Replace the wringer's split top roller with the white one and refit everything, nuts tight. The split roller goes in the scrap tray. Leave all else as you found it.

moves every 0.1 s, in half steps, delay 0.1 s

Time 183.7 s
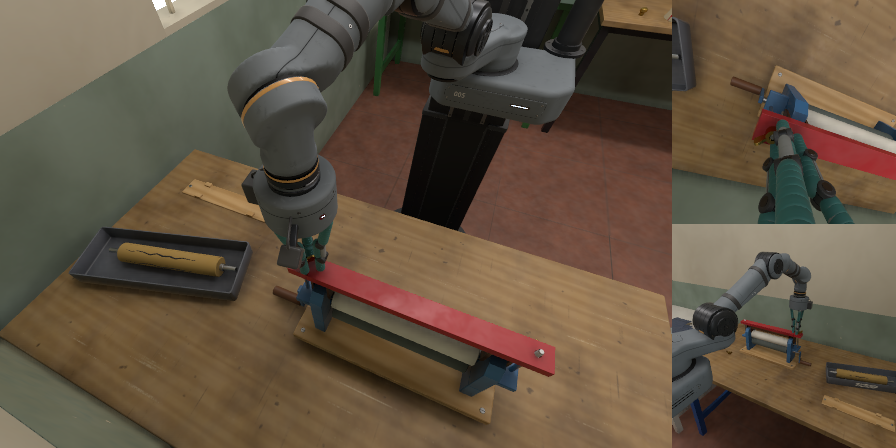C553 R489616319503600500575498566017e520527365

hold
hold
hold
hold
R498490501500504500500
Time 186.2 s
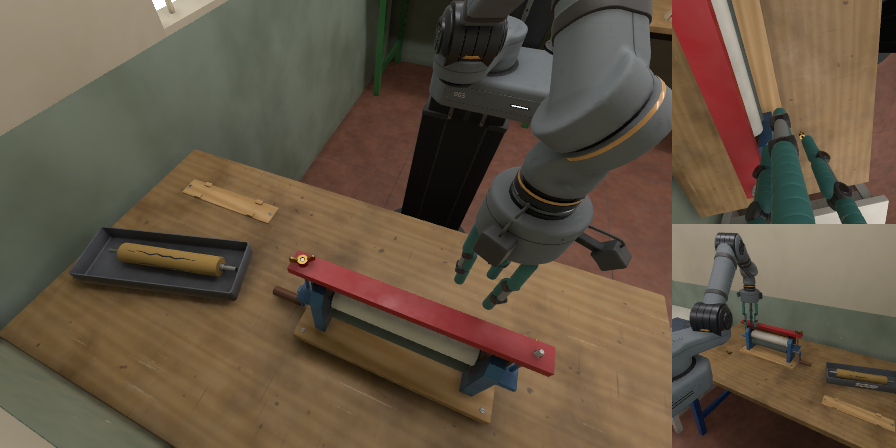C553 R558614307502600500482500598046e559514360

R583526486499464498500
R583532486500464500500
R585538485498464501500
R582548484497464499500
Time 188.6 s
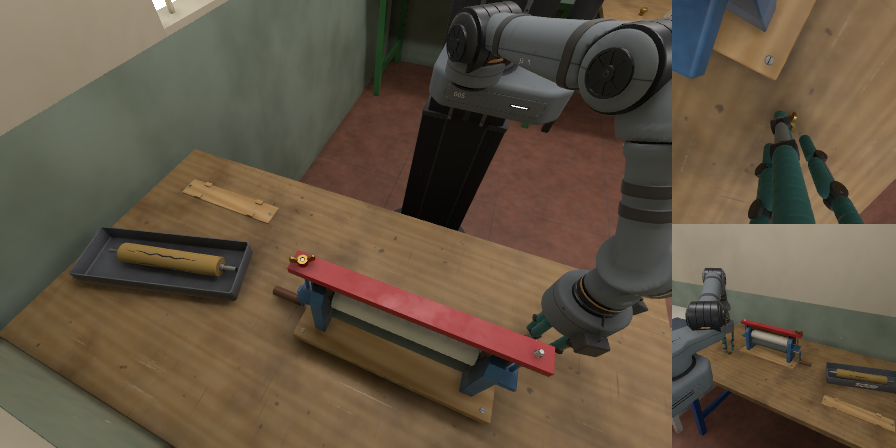C553 R598665302501600500427501569039e586547339

R499508498
hold
hold
hold
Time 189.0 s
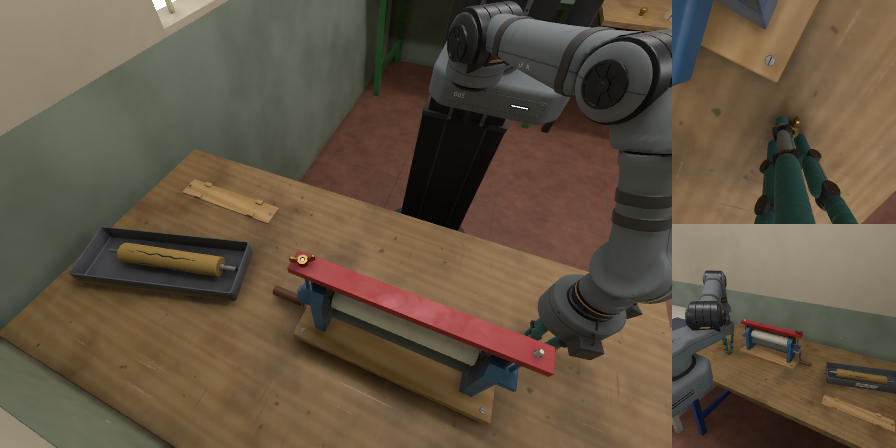C553 R598667302501600500428501569022e586549339

hold
hold
hold
hold
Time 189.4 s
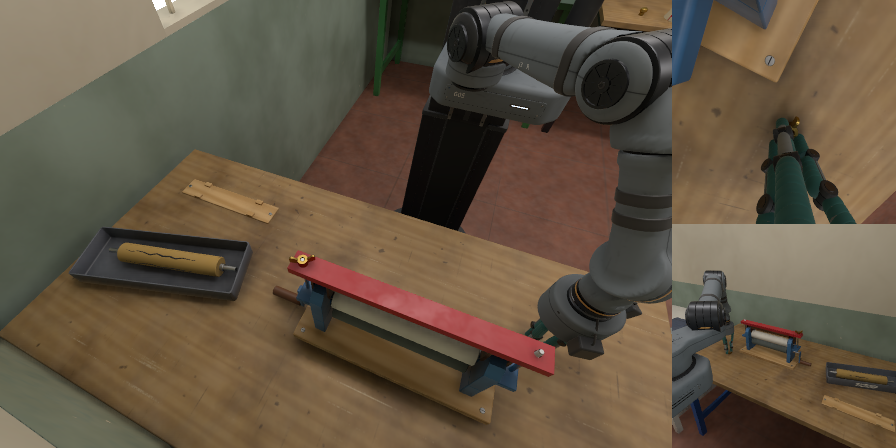C553 R598667302501600500428501569020e586549339

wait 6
R500484500
R500464500
R498440501
R496422502
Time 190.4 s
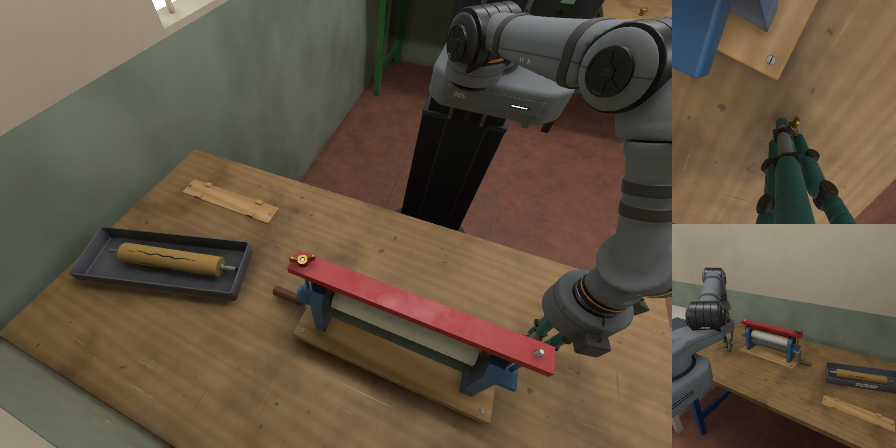C553 R597662302501600500427501569020e585545340

R494408497500498500500
R489404492501496502500
R480404488503494501500
R477406483503492501500
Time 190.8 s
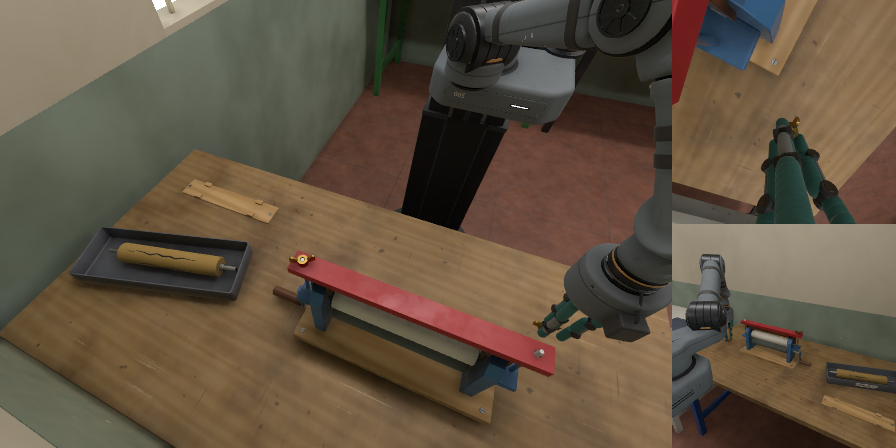C553 R596641300501600499426502567020e583532345

R470408477503488501500
R465412471501486502500
R456418464500484500500
R450422461500482500500
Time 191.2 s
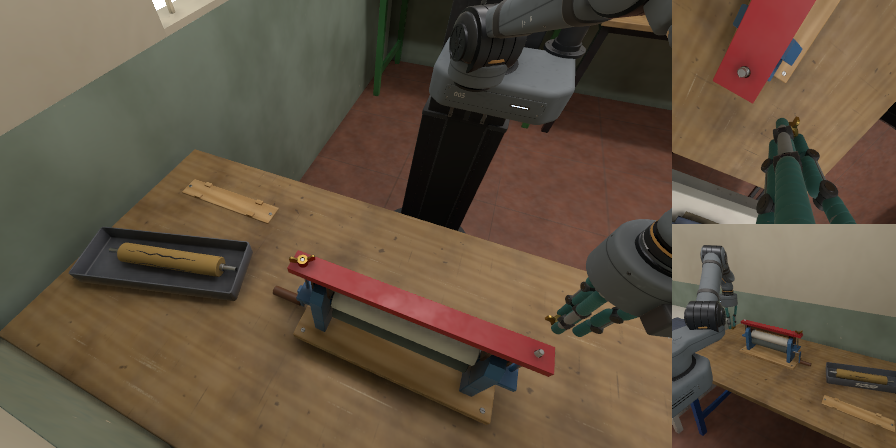C553 R589621295501600500420501560020e579524348

R446428456501480502500
R445434455501478502500
R448446457501480502500
R455462462499482503500
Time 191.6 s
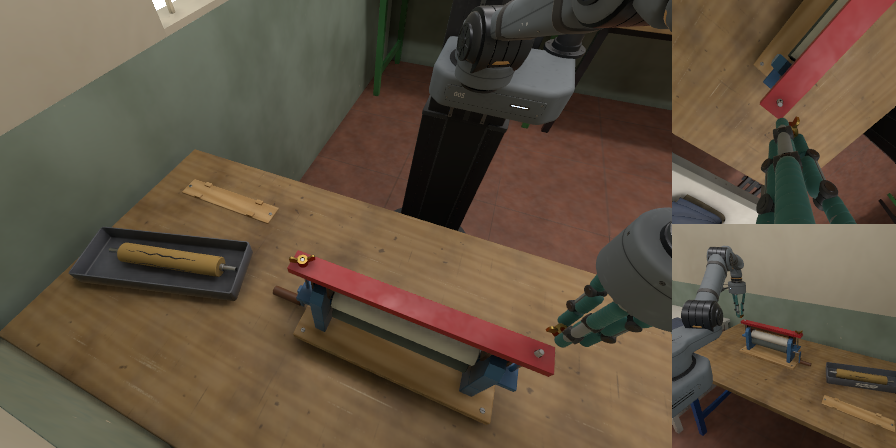C553 R577606286502600500412501547020e574525345

R472490476498488501500
R488510490
R496512497
hold
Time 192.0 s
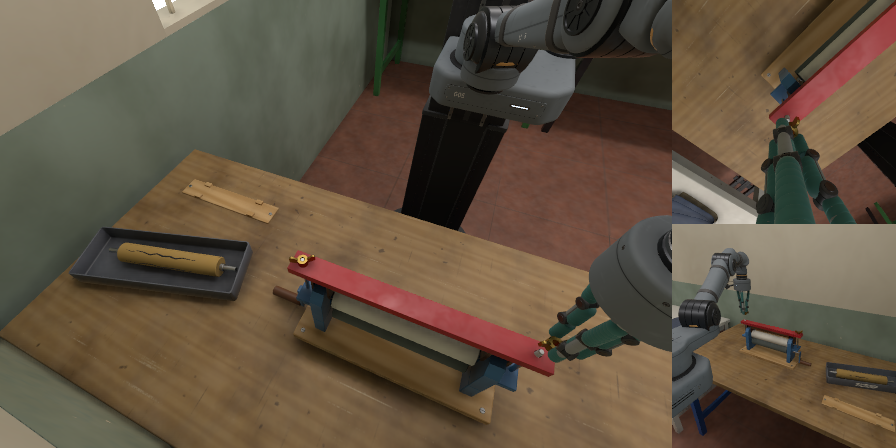C553 R572604281501600500409501540020e572531341

hold
hold
hold
hold
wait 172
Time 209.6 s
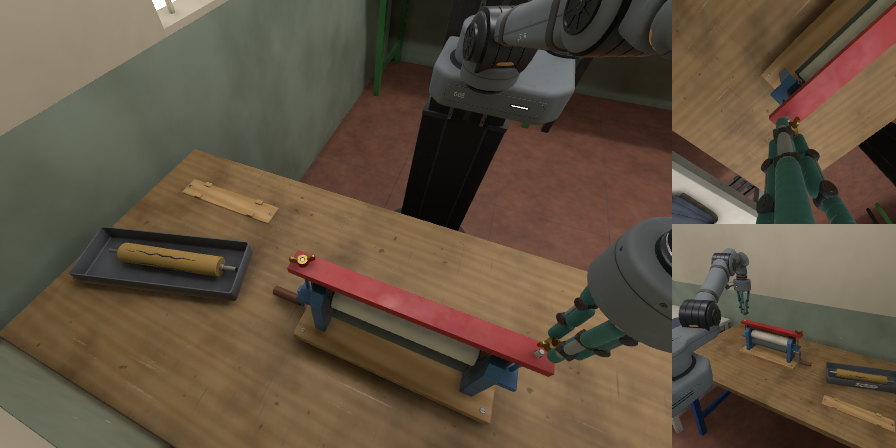C553 R572604281501600500409501541020e572530341

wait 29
R502502499
R503508501
R503510501501500502500
R503510501
R504510503
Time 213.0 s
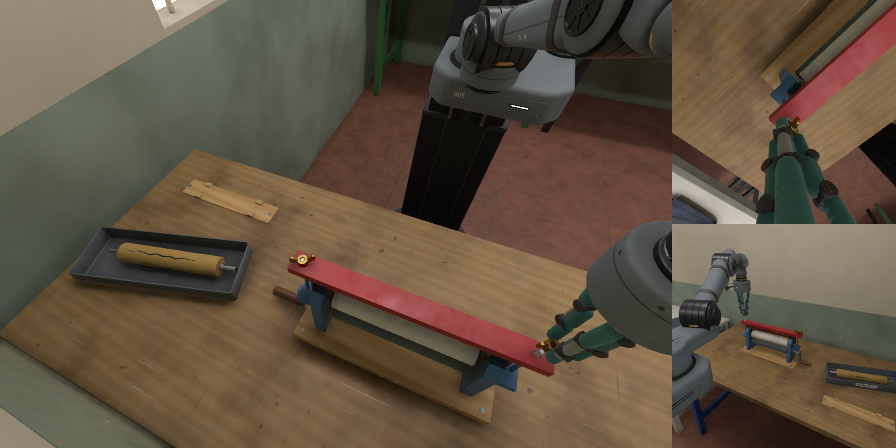C553 R573606281501600500409501541020e573531341

R504512503
R503510501
R500510500
R501510502501500502500
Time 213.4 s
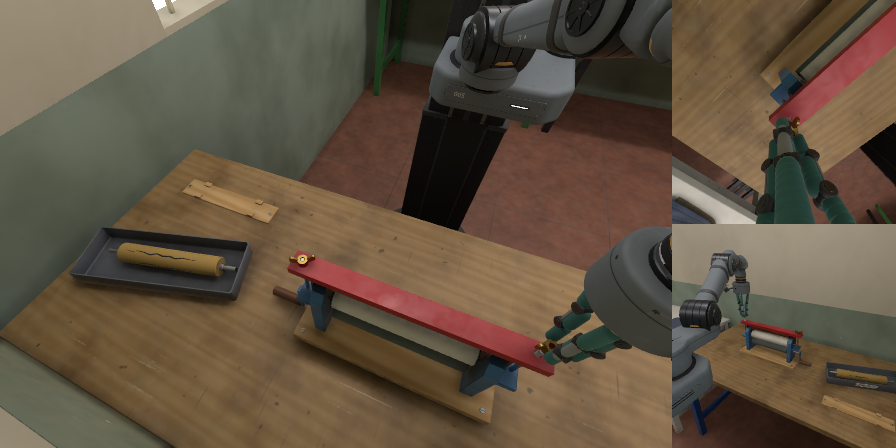C553 R573608282501600500409501541020e573531341

R501510502
R503512501
R500512500
R500512500
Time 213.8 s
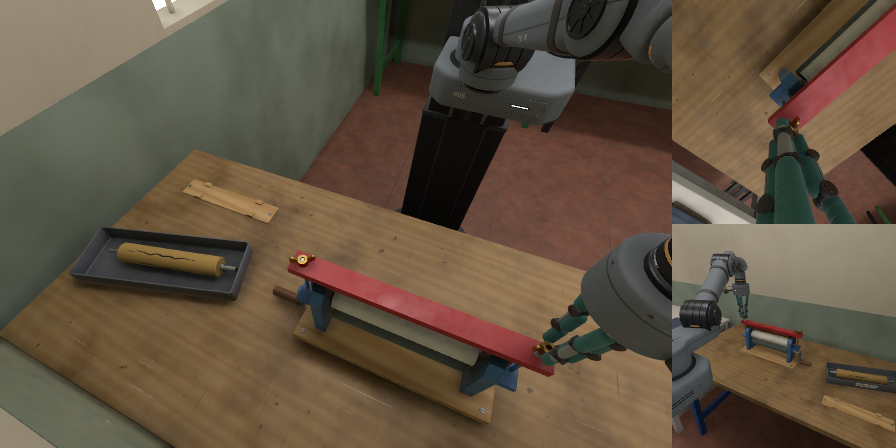C553 R574611282500600500409499540020e573531341

R500510500
R502510499
R502508499
hold
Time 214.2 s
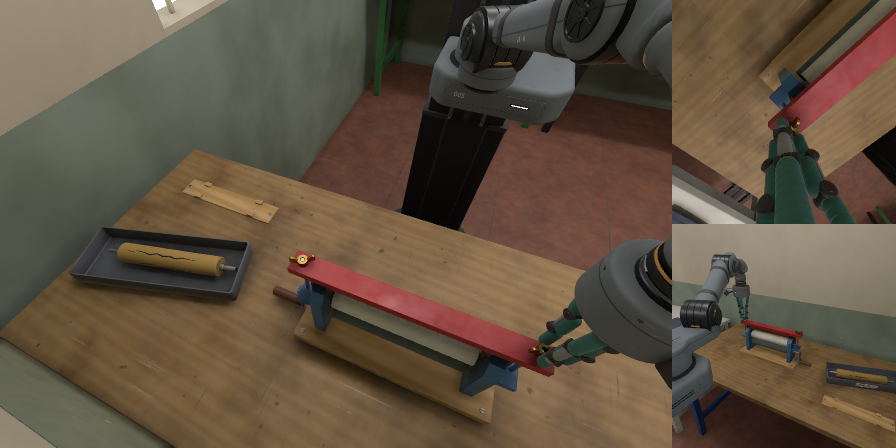C553 R573613282500600501409499541020e573532340

hold
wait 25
R502502499500514500500
R501502497500530500500
R501502497500536500500
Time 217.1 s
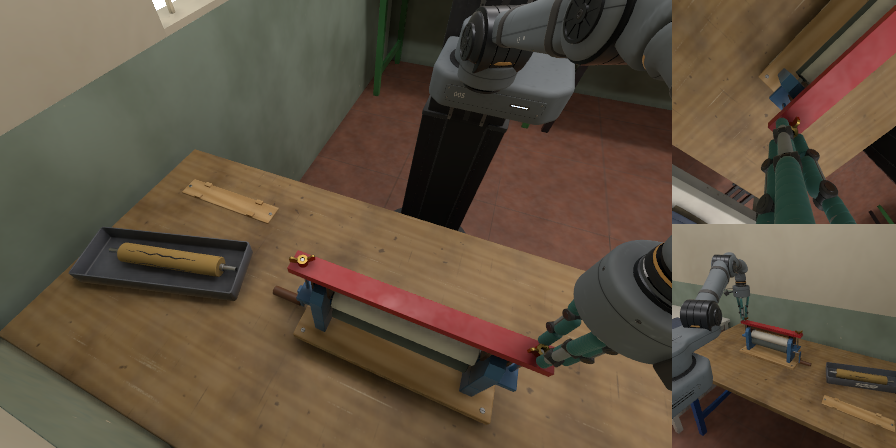C553 R573613282500600501410499544020e573532340

R501502497499536498500
R501502497499536498500
R501502497500536500500
R501502497500536500500
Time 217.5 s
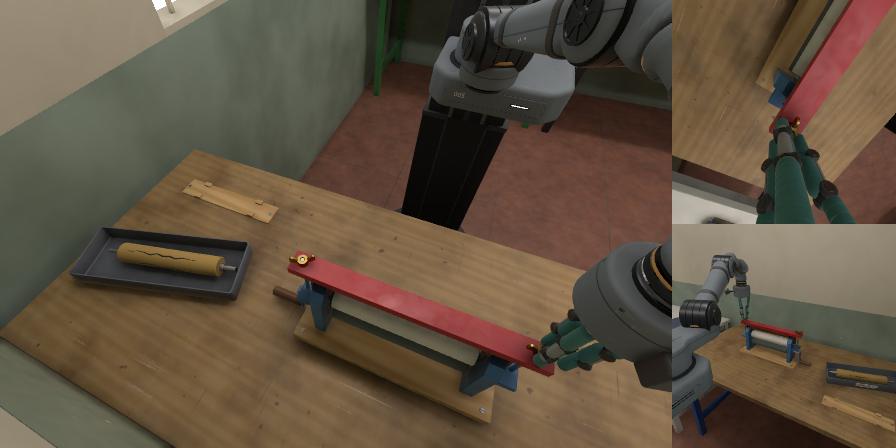C553 R573613281500600500425500567020e573533340

R501502497500536500500
R501502497500536500500
R501502497500536500500
R499502498500536500500e494506501
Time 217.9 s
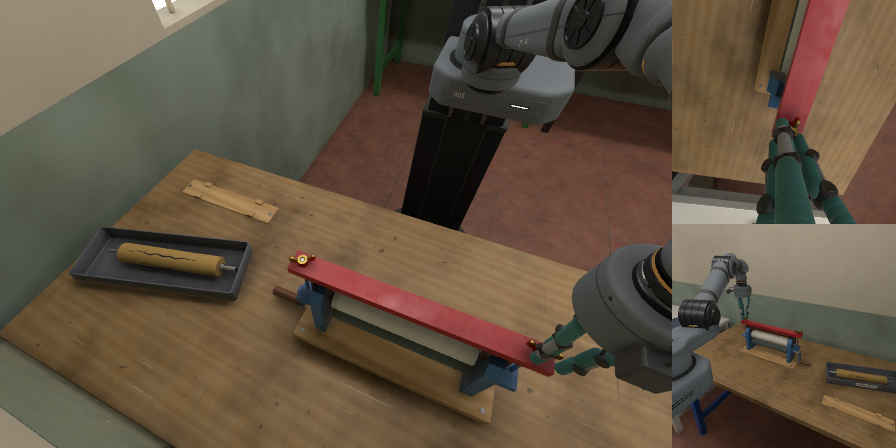C553 R572613281500600501446499584020e573533339

R499502498500536500500
R499502498499536498500
R499502498498536501500
R499502498500536500500
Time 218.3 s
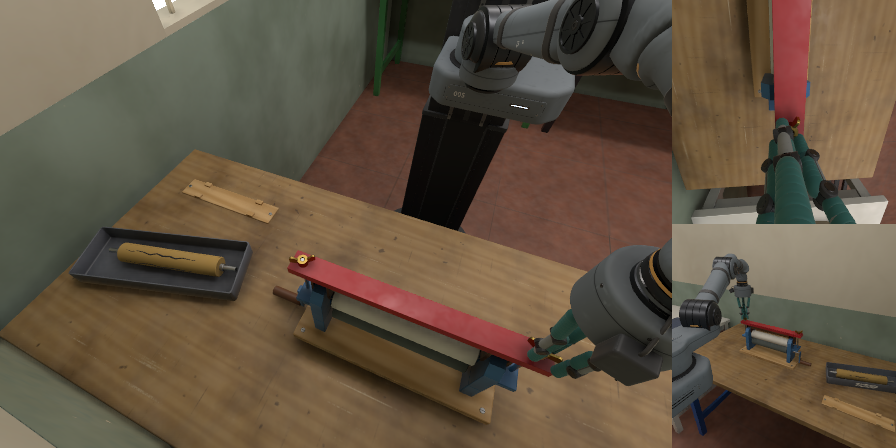C553 R572613281500600501471499596020e572534339

R498502496500536500500
R498502496500536500500
R499502498500532500500
R499502498500520500500
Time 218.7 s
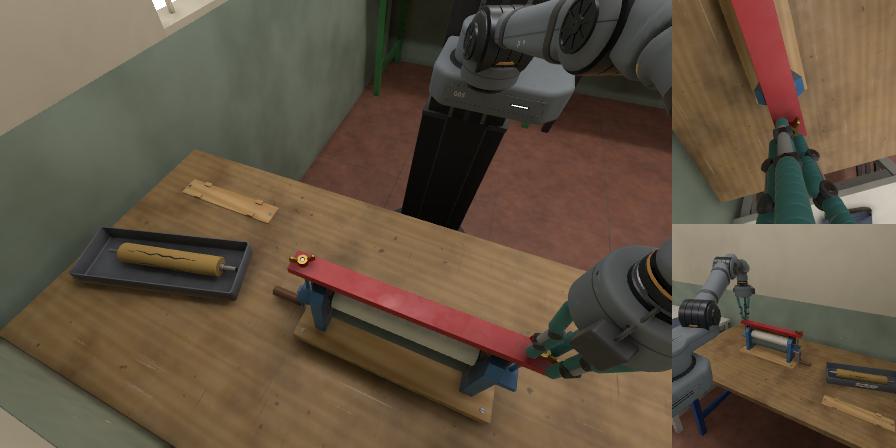C553 R571613280500600501498499600020e572534338

R501502497
hold
hold
hold
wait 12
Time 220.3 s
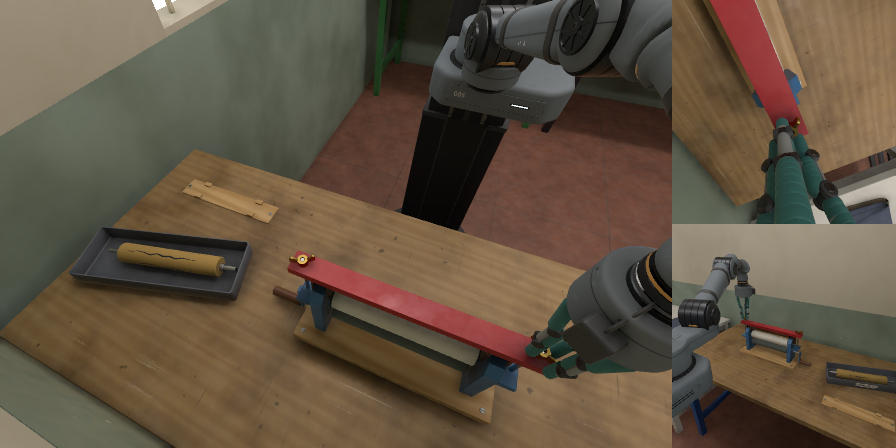C553 R571613280500600501507499600020e572535338

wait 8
R500500500500500500500
hold
hold
hold
hold
R502500499500500500536
hold
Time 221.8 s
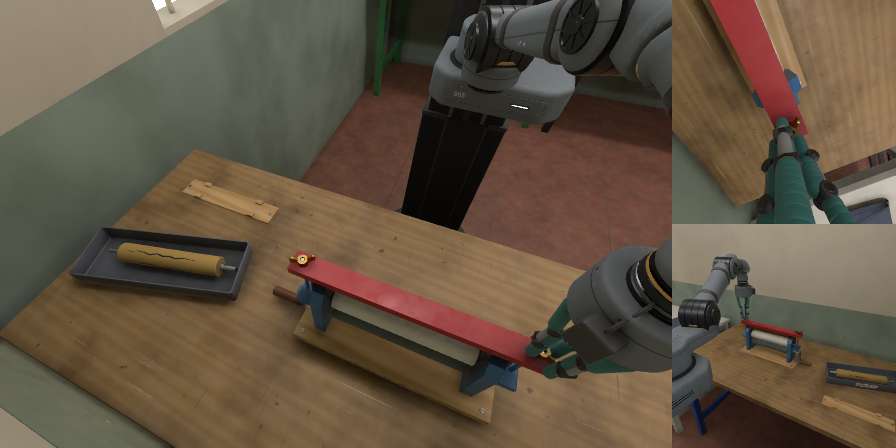C553 R571613280500600501507499600020e572534338

hold
hold
R497500499
hold
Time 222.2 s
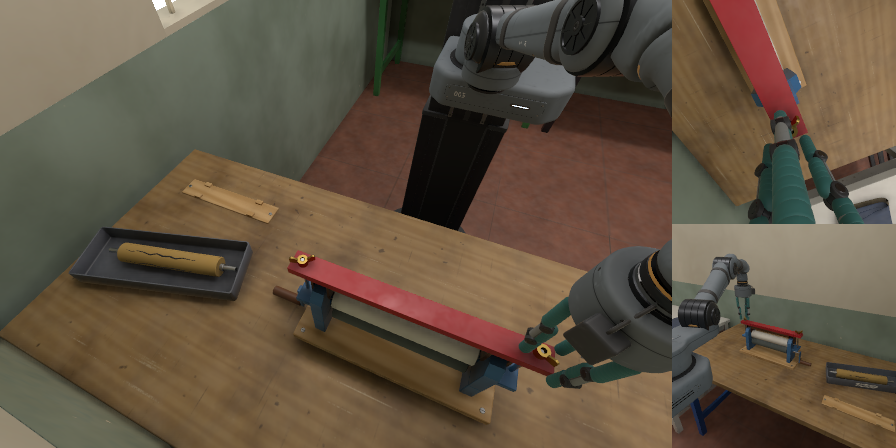C553 R571613280500600501507499600044e573534338

hold
hold
R504502503
R512506505
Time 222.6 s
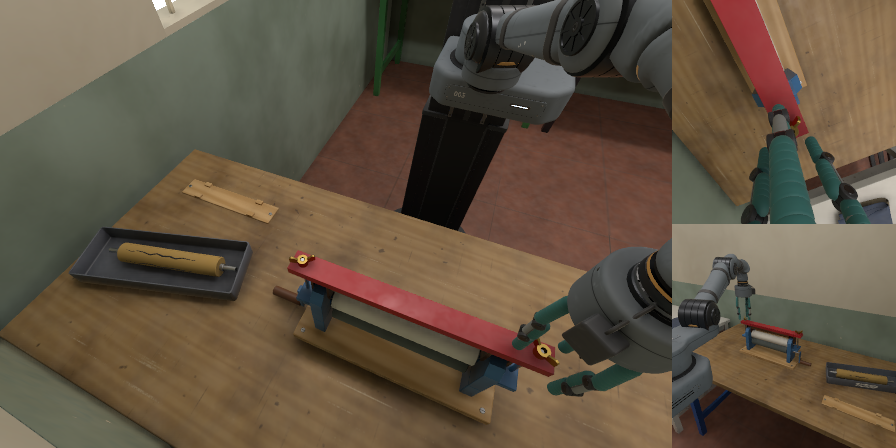C553 R571613280500600501507499600056e572535338

R523506513497496499500
R536504522497488499500
R545500522500482500500
R551500507502480499500
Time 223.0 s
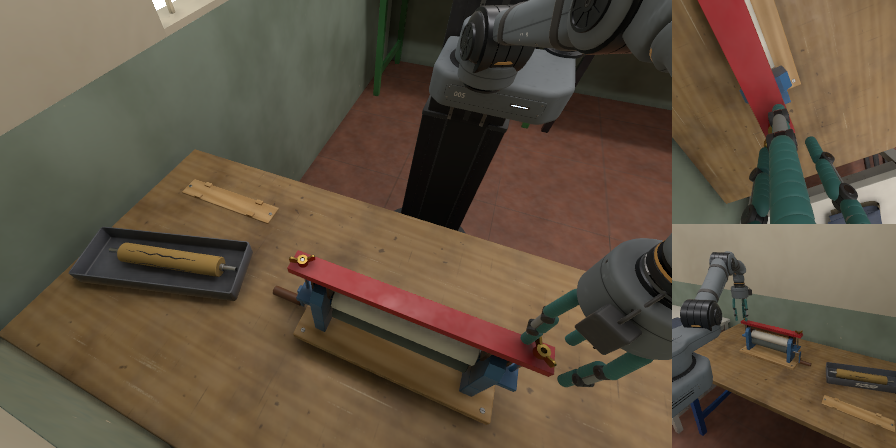C553 R577615284500600500501500600056e574530341

R548500488502480499500
R534502471502480499500
R514502461500480500500
R492502459500480500500
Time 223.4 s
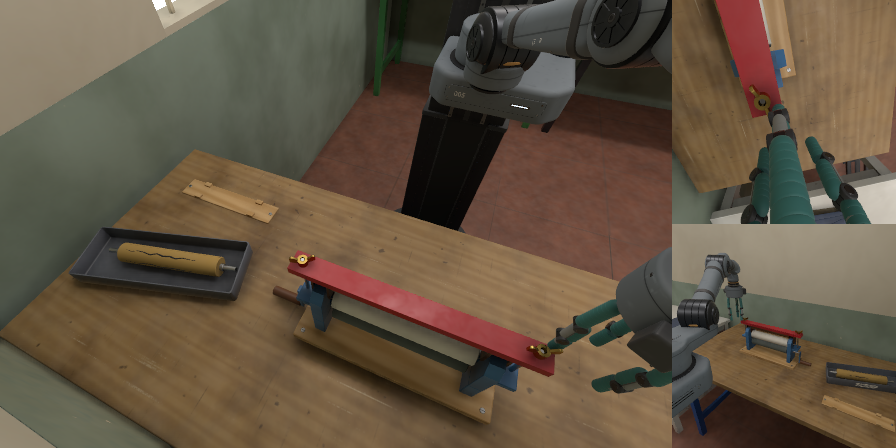C553 R585615280500600501485499599056e580533339

R473500469500478500500
R459502486500478500500
R452500503498480501500
R453500522498480501500
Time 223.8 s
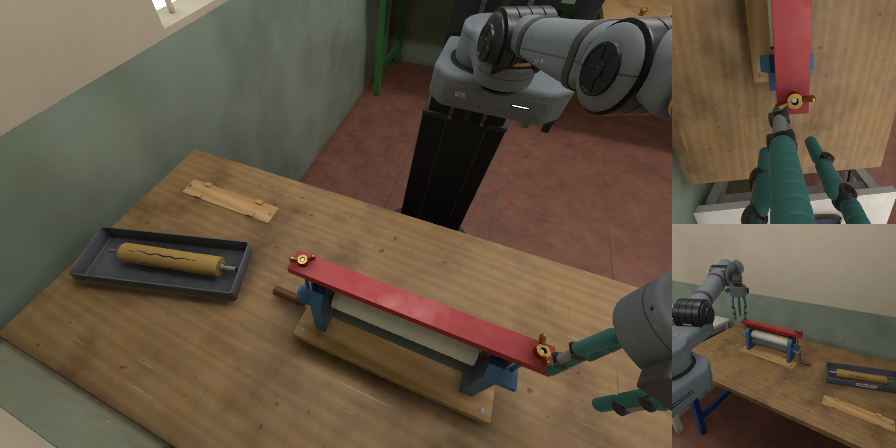C553 R580615275500600501469499595055e580543334

R469500539500480500500
R488498551500480500500
R508498554502482499500
R529498550502482499500
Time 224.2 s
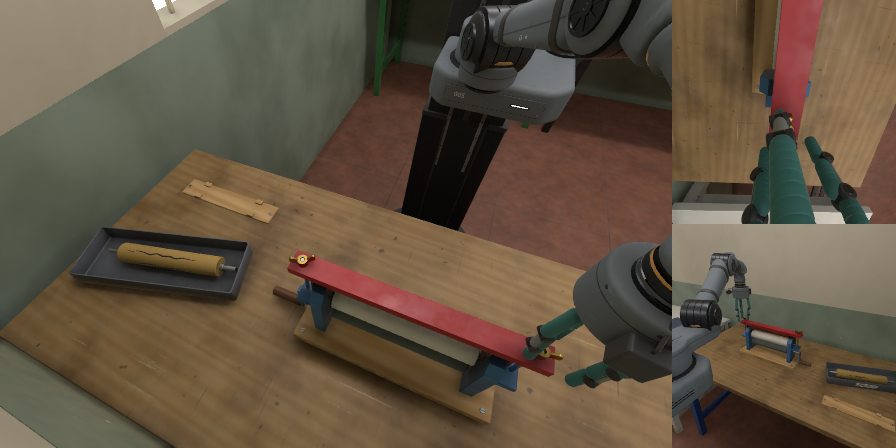C553 R575615283499600499454501589055e574531341

R540500533502480499500
R549502511502480499500
R544502488502480499500
R533500472502480499500
